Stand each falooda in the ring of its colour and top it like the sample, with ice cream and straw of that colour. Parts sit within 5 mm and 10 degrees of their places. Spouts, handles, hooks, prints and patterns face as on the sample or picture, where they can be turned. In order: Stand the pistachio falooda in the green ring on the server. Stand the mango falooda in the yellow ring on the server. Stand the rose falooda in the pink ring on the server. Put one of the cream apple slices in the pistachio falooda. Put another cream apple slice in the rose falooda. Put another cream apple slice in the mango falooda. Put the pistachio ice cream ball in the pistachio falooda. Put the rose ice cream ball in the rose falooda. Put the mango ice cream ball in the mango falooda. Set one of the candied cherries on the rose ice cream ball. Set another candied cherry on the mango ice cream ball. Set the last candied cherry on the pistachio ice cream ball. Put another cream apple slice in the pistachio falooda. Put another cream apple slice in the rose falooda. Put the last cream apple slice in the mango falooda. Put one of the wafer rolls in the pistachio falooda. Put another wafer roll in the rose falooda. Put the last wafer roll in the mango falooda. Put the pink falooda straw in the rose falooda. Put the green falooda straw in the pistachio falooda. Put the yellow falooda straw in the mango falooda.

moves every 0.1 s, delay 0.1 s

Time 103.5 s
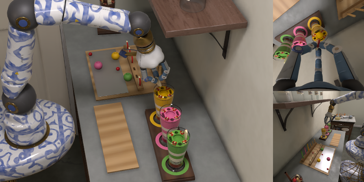C542 R518742534528595515572469562007t500487647i509505647m490506647e420671519

R520503464503530496500
R523509461502526497500
R521516470500517502500
R515521484498508507500
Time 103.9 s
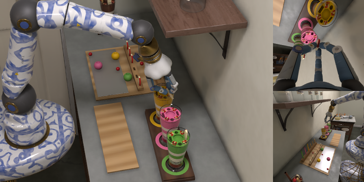C542 R527743518537593505589462524007t500487647i509505647m490506647e423672517

R510519494497503508500
R505514499497501508500
R502508501498500506500
R501504500
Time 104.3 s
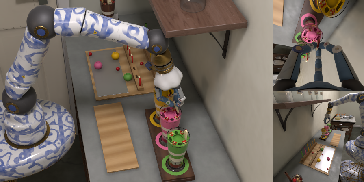C542 R531751513527596500595474518007t500487647i509505647m490506647e434676515

R501501500500499501500
hold
hold
R499500500
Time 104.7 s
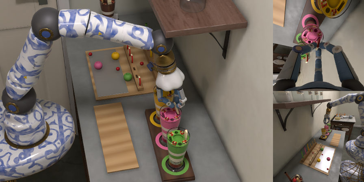C542 R532752513524597499595476519007t500487647i509505647m490506647e436677515

hold
R500500500
hold
hold
R500500500501503500500
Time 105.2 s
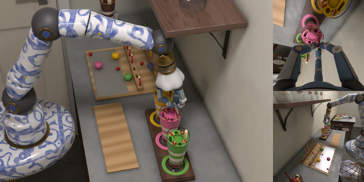C542 R532752513524597499595476519007t500487647i509505647m490506647e436677515

R500500500502506500500
R500500500502506501500
R499500500502506501500
R500500500503507500500
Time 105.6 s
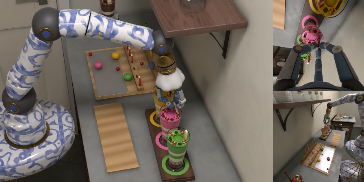C542 R532752513523597500597477511007t500487647i509505647m490506647e437677515

R500499500503506500500
R500500499501504501500
R500500500501503500500
hold
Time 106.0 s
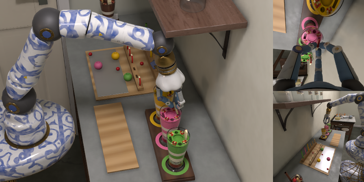C542 R532752513523597501597477502007t500487647i509505647m490506647e437677515

R500499500500500500500
R500500500
hold
hold
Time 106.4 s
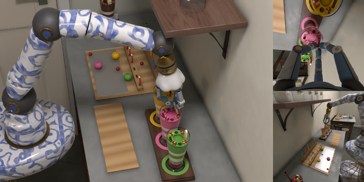C542 R532752513523597501597477502007t500487647i509505647m490506647e437677515

R500501499
R500503499500500501500
R501503500500500502500
R501502501499500502500
R501503500499500503500
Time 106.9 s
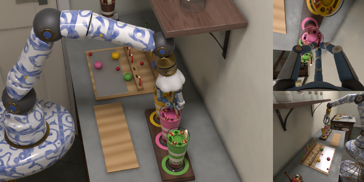C542 R532753513522598501598478502007t500487647i509505647m490506647e438677515

R502503500
R502504500500500503500
R501502500
R501501500499500501500
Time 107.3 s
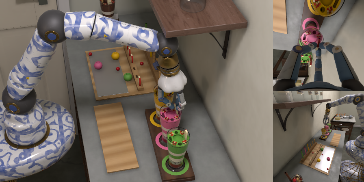C542 R532754513518598500598482502007t500487647i509504647m490506647e441679515

R500500500499500501500
R500500500
hold
hold
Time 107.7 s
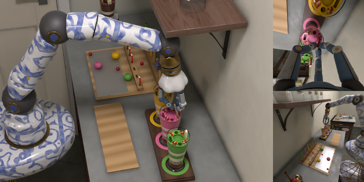C542 R532755513516599499599484502007t500487647i509504647m490506647e442679515

hold
R501501500500500502500
R502501500499500504500
R503502500499500504500
R502502500499500504500
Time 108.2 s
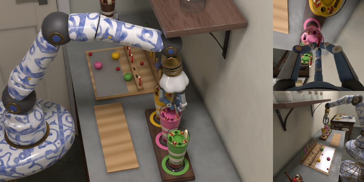C542 R533755513513599499599487502007t500487647i509504647m490506647e444681515

R502501500499500505500
R502502500499500505500
R502502500499500504500
R502501500499500504500
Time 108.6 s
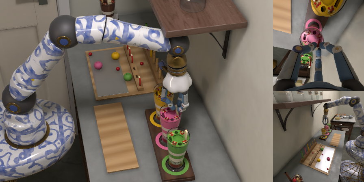C542 R534756513507600497600493502007t500487647i509504647m490506647e448683515

R502501500499500505500
R502502500499500505500
hold
hold
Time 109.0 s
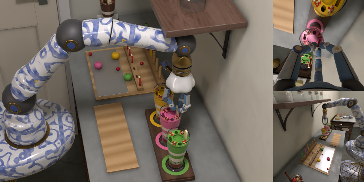C542 R534757513500600496600500502007t500487647i509504647m490506647e453687515

hold
R501500500
hold
hold
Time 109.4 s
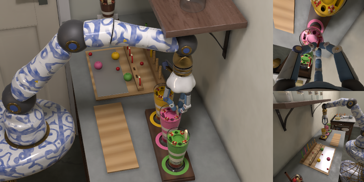C542 R534757513499600496600501502007t500487647i509504647m490506647e454687515

hold
R500500501499500502500
R501501501499500504500
R502502501499500504500
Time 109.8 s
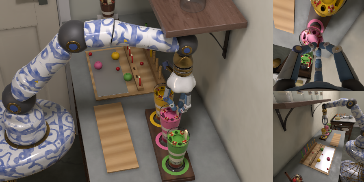C542 R534757514498600495600502502007t500487647i509504647m490506647e454688516

R502501500499500504500
hold
hold
hold
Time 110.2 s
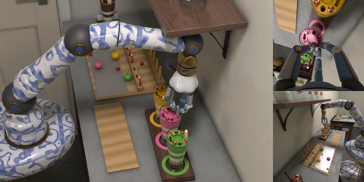C542 R535757514493600494600507502007t500487647i509504647m490506647e458691516

Rt500497499i499500500m500500499
Ri499500500
Ri500500499m499501500
Rt500497500i501500500
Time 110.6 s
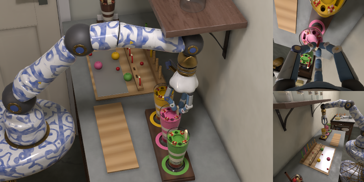C542 R535757514493600494600507502008t500485647i509504647m490506647e458691516

Rt500497500i501500500m500500501
Rt500497500
Rt500497500i500501500m501499500
Rt500496500
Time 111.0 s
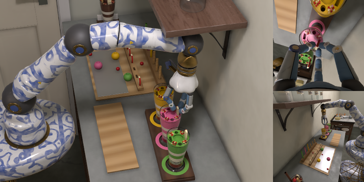C542 R535757514493600494600507502012t500482647i509504646m489506647e458691516

Ri501501500
hold
hold
hold
R499498500501500495500
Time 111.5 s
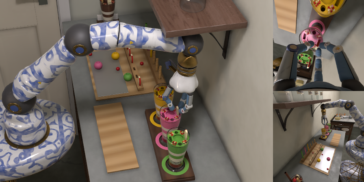C542 R535757514493600494600507502014t500477647i510505646m490506647e458691516

R499495500503500489500
R497493500503500486500
R498494500503500486500
R499495500503500488500
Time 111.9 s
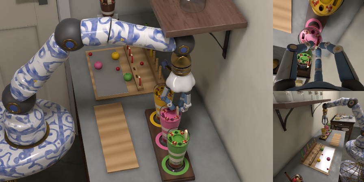C542 R535756514504600497600497502015t500477647i510506646m490506647e450685515

R498494502503500490500
R494494510502499491500
R490495522502496492500
R486496534501490494500
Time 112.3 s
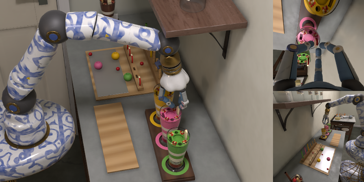C542 R534753516522597501597477502015t500477647i510506646m490506647e440678516

R484497541499483497500
R483498542498475499500
R483499541497470501500
R485501536496468502500
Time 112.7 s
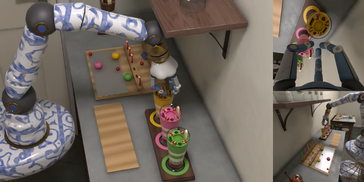C542 R528752532527596507592472527015t500477647i510506646m490506647e431674519

R487501533496468502500
R487502531496468501500
R486503530496468501500
R486504530496467501500
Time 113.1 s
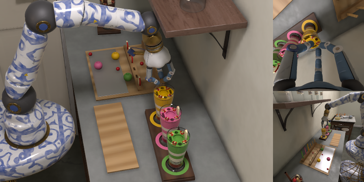C542 R521753548521597512569477569015t500477647i510506646m490506647e431674521

R486506530495468501500
R486507529495468500500e508503501
R486507529496468500500
R487507529496468501500
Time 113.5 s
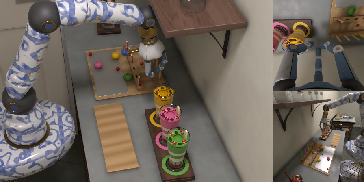C542 R515755561514598512528484595015t500477647i510506646m490506647e434675522

R487507531495468501500
R488505532495468500500
R489504532495468500500
R490504532496468500500
